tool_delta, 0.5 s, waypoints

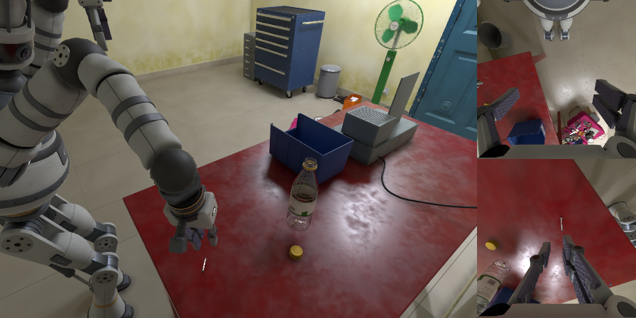R -70 474 353, 12 97 19, -98 8 19, 22. L -358 167 737, 0 100 0, -39 0 92, 120. Camera 561, 0 59 81, 100 0 0

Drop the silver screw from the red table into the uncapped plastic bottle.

R513511554489524490500 L500500500500500500500
